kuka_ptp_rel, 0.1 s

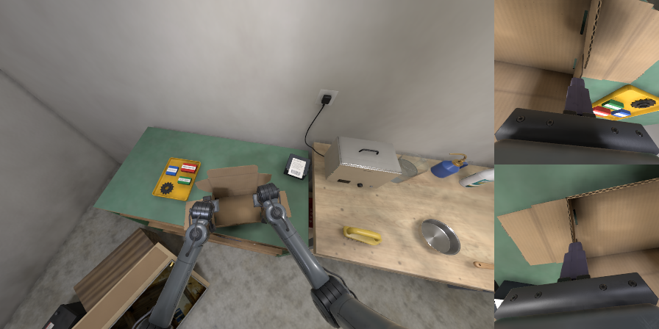R joints 6 1 -23 94 16 -92 9, 467 -120 83, 12 0 -99, 2 100 0, 0. L joints 3 6 -26 95 13 -71 13, 508 125 79, 44 -1 -90, 2 100 0, 0. Torso joints 697. Base. Camera 227 -10 875, 51 -8 -86, -15 -99 0

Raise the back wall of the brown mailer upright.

R: GRIP(0.5)
L: PTP_REL {A1 -0.25, A2 0.10, A3 0.09, A4 0.22, A5 -0.04, A6 0.05, A7 -0.02}
